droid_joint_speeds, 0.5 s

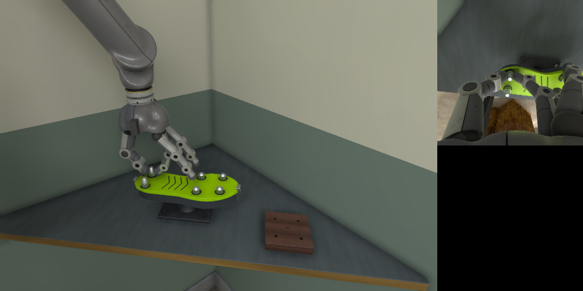R joints -63 42 -33 116 30 39 29, 450 279 105, 0 0 -100, 80 -60 0, 11, tips 0 -18 176, 30 109 169, 0 16 178, -30 109 169. Torso joints 877. Base. Camera 294 -288 461, 47 75 -47, 84 -54 -1

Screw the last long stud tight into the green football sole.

[-0.38, 0.22, -0.48, 0.00, 0.42, 0.30, 1.51, 1.00, 0.000, 0.000, 0.000, 0.000, 0.000, 0.000, 0.000, 0.000, 0.000, 0.000, 0.000, 0.000, -0.001, 0.000, 0.000, 0.000]
